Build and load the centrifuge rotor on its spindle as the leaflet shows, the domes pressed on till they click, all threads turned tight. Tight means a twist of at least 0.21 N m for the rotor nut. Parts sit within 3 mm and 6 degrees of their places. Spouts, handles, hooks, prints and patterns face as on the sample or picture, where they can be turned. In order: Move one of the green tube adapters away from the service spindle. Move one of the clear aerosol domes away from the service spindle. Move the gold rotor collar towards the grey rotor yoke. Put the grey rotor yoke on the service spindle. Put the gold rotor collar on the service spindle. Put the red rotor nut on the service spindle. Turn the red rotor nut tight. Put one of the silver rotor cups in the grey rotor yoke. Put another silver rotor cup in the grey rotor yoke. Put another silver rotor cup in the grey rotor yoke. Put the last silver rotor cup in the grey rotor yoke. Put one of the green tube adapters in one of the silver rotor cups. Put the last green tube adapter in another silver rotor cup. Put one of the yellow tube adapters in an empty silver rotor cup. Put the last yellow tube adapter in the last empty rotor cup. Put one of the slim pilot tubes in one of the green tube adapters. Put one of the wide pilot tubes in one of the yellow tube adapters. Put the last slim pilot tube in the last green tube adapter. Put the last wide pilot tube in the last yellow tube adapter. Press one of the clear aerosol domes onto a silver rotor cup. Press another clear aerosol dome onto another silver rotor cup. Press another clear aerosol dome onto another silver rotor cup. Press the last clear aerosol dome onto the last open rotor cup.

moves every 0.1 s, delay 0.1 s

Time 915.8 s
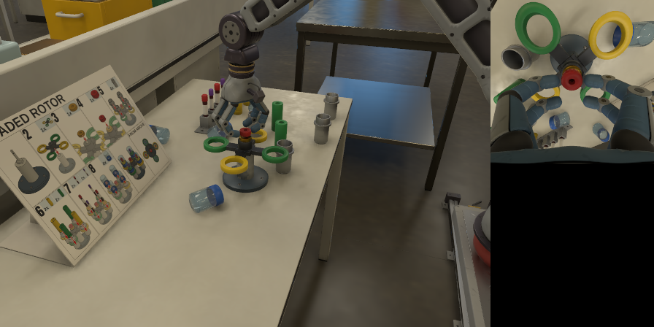C531 R496615479498600501420499441031t518476631i518523630m482523631r482477631e564506430

R496501492501447499500t500503500i500499500m500495500r500505500
R498500493501455500500t500503500i500501500m500495500r500505500
R500500495500465500500t500498500m500495500r500505500
R500500497500480500500m500495500r500505500
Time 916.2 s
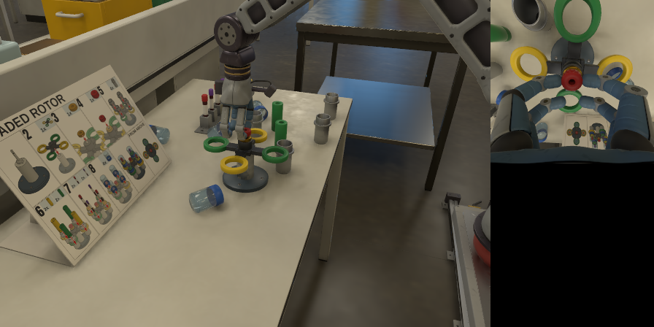C531 R494616476499600501483501401025t518480631i518521631m482517631r482483631e563506429

Rt500498499m500495500r500505500
Rm500495500r500505500
Rm500495500r500505500
Rm500495500r500505500
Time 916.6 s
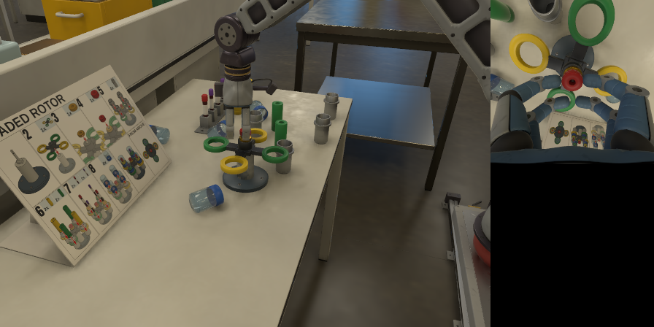C531 R494616475499600501501501400028t518478630i518522631m482510631r482489631e563505429

Rm500495500r500505500
Rt500504500i500497499m500498499r500502499
R500500500500501500500t500508498i500491497m500494496r500507496
R500500501500503500500t500511496i500486494m500489492r500511492
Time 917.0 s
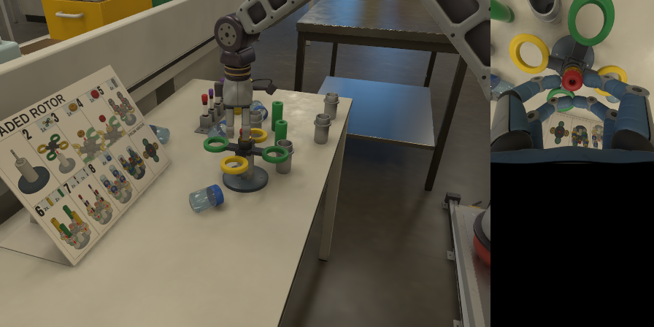C531 R494616475499600501500501400025t518480631i518521631m482507631r482493631e563505429

R500500502499511500500i500486493r500511492
R500500503499522500500t500510496i500485494m500488493r500512493
R501500505500537500500
R503500507500548500500
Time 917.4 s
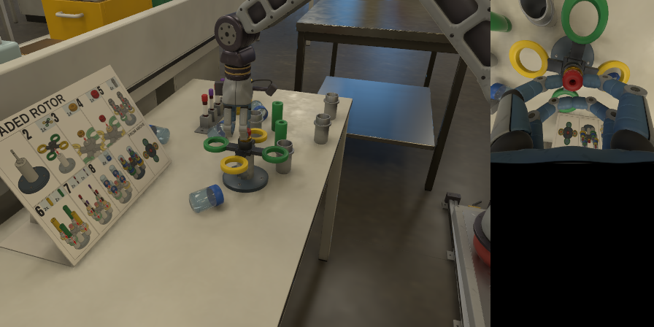C531 R494616476499600500483500401022t518482631i518520630m482505629r482495629e563506429

R504500507500553500500t500510495i500486493
R505500506500554500500
R506500505500554501500
R507500503499554501500
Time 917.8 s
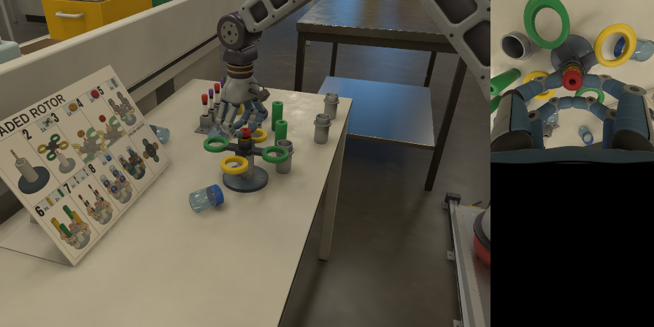C531 R497616479499600501414499449022t518482631i518520631m482505629r482495630e564505431

R507500502499554500500
R507500500500554500500
R507500498500554500500
R507500497500555500500
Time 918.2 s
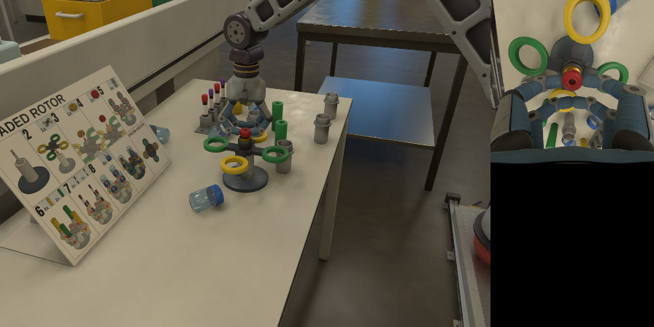C531 R500616479499600500401499517022t518482631i518520631m482505629r482495630e566504431

R506500496500555500500
R505500495500554501500
R503500494500554501500
R502500493500554500500
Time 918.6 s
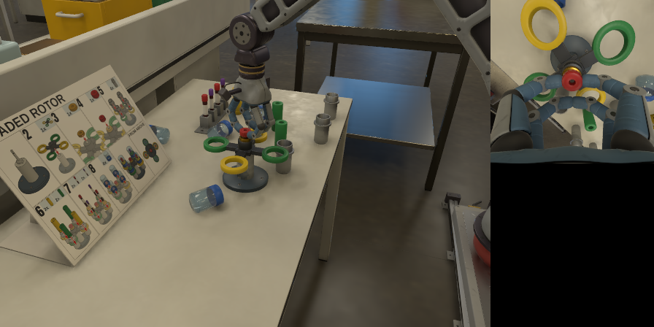C531 R503616477499600500453499588022t518482631i518520631m482505629r482495630e568502429

R500500492500555500500
R499500492500555500500
R498500493500554501500
R496501494500554501500
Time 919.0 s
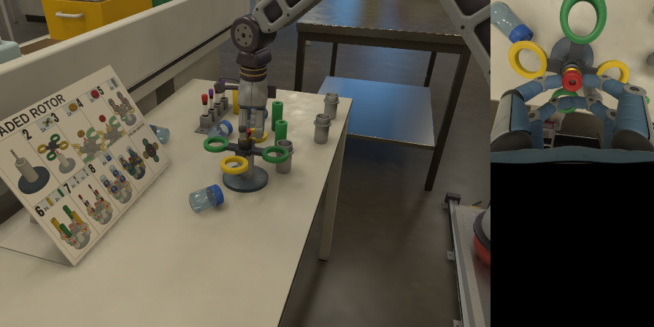C531 R503616473499600501532500595022t518482631i518520631m482505629r482495630e568501427

R495500494499554500500
R494500495499554500500
R492500497500555500500
R492500498500554500500
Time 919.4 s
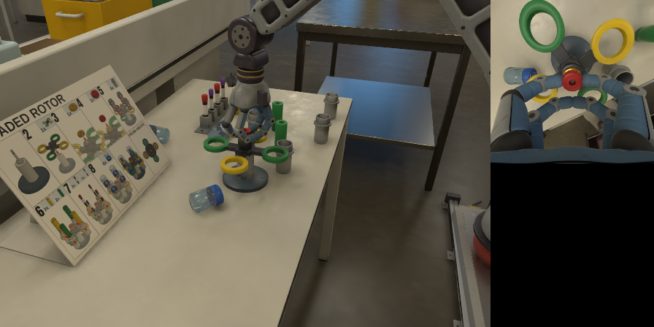C531 R501616471499600500586501551022t518482631i518520631m482505629r482495630e567501426

R493500499500546500500
R495500501500536500500
R497500501500521500500
R499500500500508500500t500509495i500488495m500490494r500510494
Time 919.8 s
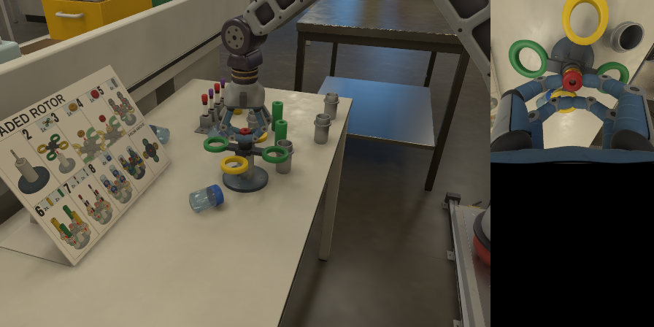C531 R498616471499600501598501481022t518482631i518520631m482505629r482495630e565502426

R500500500t500510495i500487494m500489494r500511493
Rt500509495i500488495m500490494r500510494
Rt500508496i500489495m500491495r500509495
R500500500500499501500t500503498i500496498m500496498r500504498
R501500500500498501500t500499500i500499500m500499500r500501500
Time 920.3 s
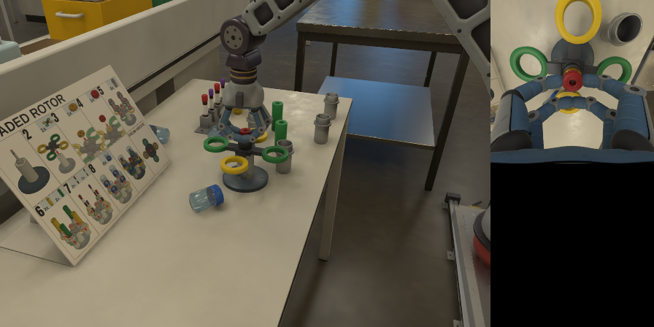C531 R498616470499600501598501478022t518482631i518520631m482506629r482495630e565502426

R501500500500496500500i500501500m500501500r500499500
R501500500500494500500
R502500500500485500500t500499500i500501500m500501499r500499499
R504500500500474500500t500497499i500502499m500502499r500498499
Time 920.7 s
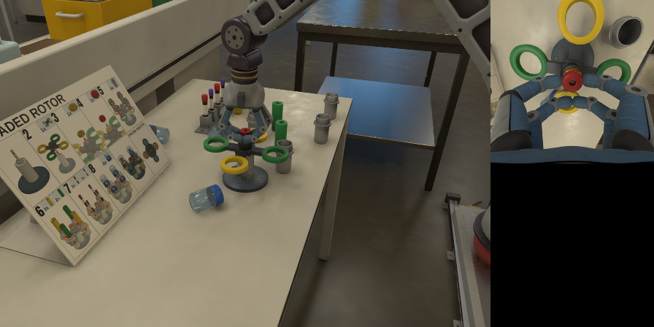C531 R498616471498600501599502486025t518480631i518521631m482507630r482493631e566502426

R506500501500460499500t500494500i500506500m500508500r500493500
R508500502500449499500t500493500i500509500m500515501r500486501
R508501504500444500500t500496500i500507500m500515501r500485501
R507500505500443500500t500499500i500503500r500489500
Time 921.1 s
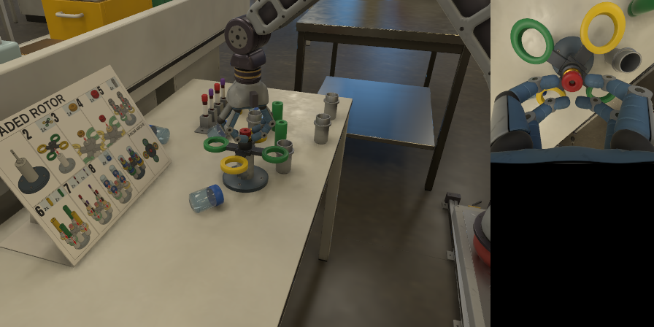C531 R501616471499600500587501549039t518473631i518528631m482518630r482483631e567501426

R506500507500442500500t500502500i500499500
R504500508500442500500
R502500509501443500500i500497500
R500500508501443500500
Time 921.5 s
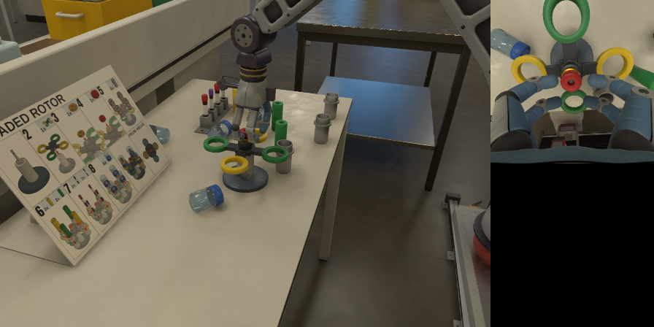C531 R503616474499600500520500598038t518474631i518528631m482525631r482475630e568501428

R498500508500442500500i500497500
R496501508500442499500
R495500508501443500500
R494500506501443500500
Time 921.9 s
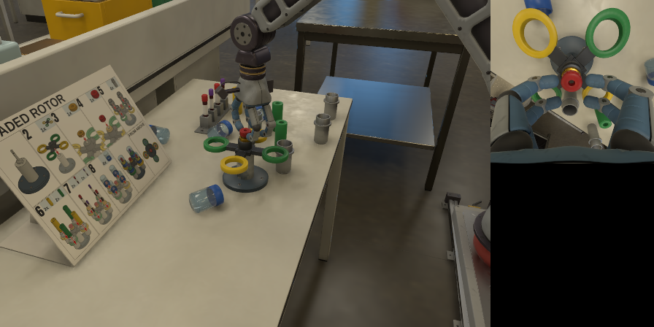C531 R502616478499600500438499579035t518475631i518525631m482525631r482475630e567503430

R493500504500443500500
R491500502500442500500
R491499501500442500500
R491499499501443500500t500501500i500498500m500499500r500501500
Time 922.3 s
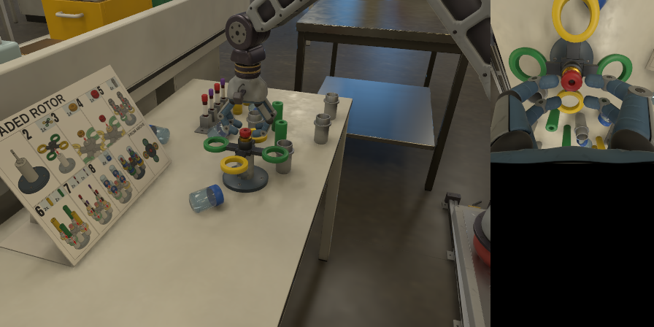C531 R499616479498600500400498504034t518475631i518525631m482525631r482475630e565505431

R492500497501443500500t500505500i500495500m500495500r500505500
R493500496501443500500i500495500
R494501494500443499500t500504500i500495500m500495500r500505500
R495500492500443499500t500503500i500495500m500495500r500505500
